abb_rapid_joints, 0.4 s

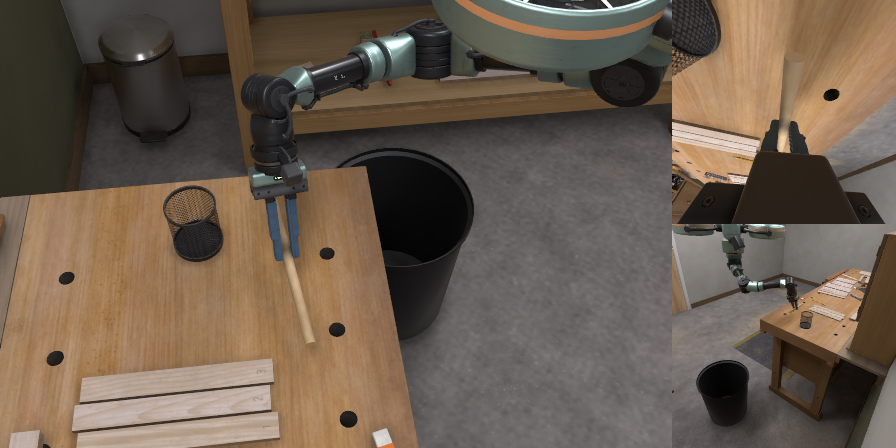R joints -9 75 -72 73 -86 87 -65, 351 436 964, -34 31 -89, -58 -81 -6, 14. Torso joints 574. Camera -119 895 1858, 39 -48 -79, -78 -62 -1
MoveAbsJ [-9.5,75.4,-72.3,72.7,-85.9,87.3,-65.2], vmax, fine, tool0;
g_MoveTo 14.2;
Set_torso [573.6];

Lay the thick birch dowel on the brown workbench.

MoveAbsJ [-8.4,69.7,-72.1,69.3,-83.6,84.5,-67.0], vmax, fine, tool0;
g_MoveTo 0.2;
